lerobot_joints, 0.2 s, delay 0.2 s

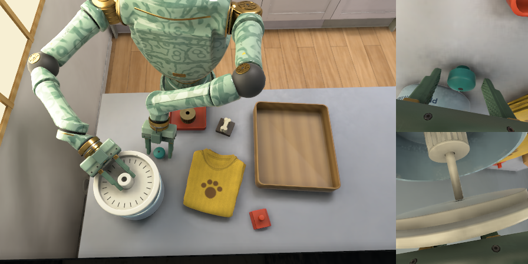R joints 95 35 -80 83 114 -31 -18, 698 -40 169, 49 80 -34, -85 52 0, 38. L joints 121 9 -118 105 -133 76 -100, 547 7 24, 48 -1 -88, 3 100 0, 68. Torso joints 205. Base. Camera 861 208 937, -41 -8 -91, -16 99 -1
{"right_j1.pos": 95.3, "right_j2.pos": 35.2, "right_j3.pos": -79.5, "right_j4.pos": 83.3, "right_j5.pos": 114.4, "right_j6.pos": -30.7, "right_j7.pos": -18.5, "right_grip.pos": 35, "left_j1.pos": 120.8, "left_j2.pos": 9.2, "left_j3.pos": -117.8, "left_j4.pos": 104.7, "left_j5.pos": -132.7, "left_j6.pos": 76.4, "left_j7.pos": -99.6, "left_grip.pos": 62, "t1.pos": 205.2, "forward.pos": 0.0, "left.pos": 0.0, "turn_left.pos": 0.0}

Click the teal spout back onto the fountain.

{"right_j1.pos": 94.4, "right_j2.pos": 35.5, "right_j3.pos": -79.3, "right_j4.pos": 83.6, "right_j5.pos": 114.2, "right_j6.pos": -30.3, "right_j7.pos": -19.2, "right_grip.pos": 29, "left_j1.pos": 120.5, "left_j2.pos": 9.1, "left_j3.pos": -117.9, "left_j4.pos": 104.5, "left_j5.pos": -133.0, "left_j6.pos": 76.1, "left_j7.pos": -99.4, "left_grip.pos": 62, "t1.pos": 205.3, "forward.pos": -0.1, "left.pos": 0.2, "turn_left.pos": 0.0}
